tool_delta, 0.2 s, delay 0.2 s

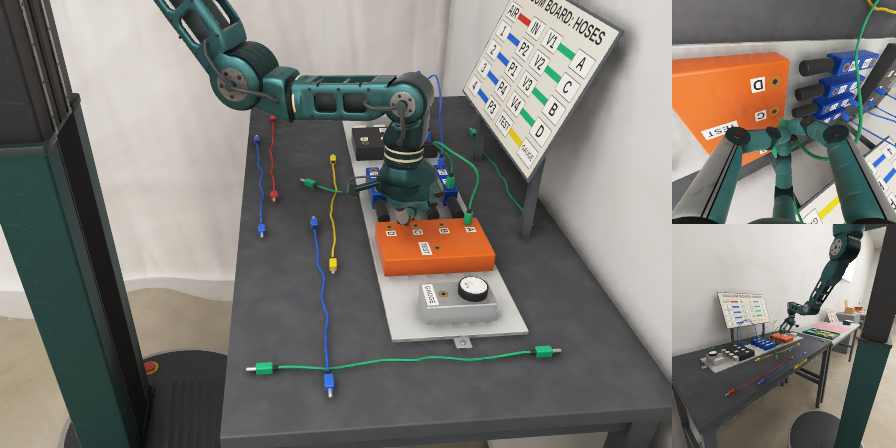R 138 557 916, 25 81 53, 35 -58 73, 1, tips 0 0 145, 12 7 151, -11 6 151. Base. Camera 647, 0 54 84, 100 0 0

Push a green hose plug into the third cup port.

R500498502500500500524t500505498i462484466m539483464 B500500500
